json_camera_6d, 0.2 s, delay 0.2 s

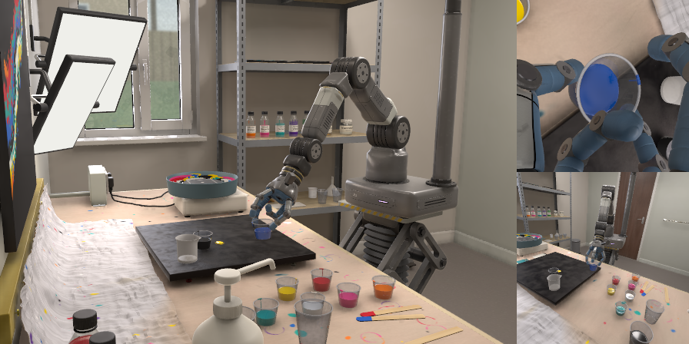R 16 128 1244, -48 82 -32, -69 -12 71, 43, tips 0 -28 123, 50 0 123, 0 29 125, 17 0 79. Camera 487, 0 -99 -17
{"arm": {"position": [0.016, 0.128, 1.244], "rotation": [-0.541, -0.565, -0.623, -0.691, -0.124, 0.712], "gripper": 0.043, "thumb": [0.000, -0.028, 0.123], "index": [0.050, 0.000, 0.123], "middle": [0.000, 0.029, 0.125], "ring": [0.017, 0.000, 0.079]}}

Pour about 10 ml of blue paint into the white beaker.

{"arm": {"position": [-0.083, 0.123, 1.272], "rotation": [-0.532, -0.563, -0.633, -0.647, -0.212, 0.732], "gripper": 0.029, "thumb": [0.000, -0.023, 0.121], "index": [0.050, 0.000, 0.123], "middle": [0.000, 0.024, 0.124], "ring": [0.017, 0.000, 0.080]}}
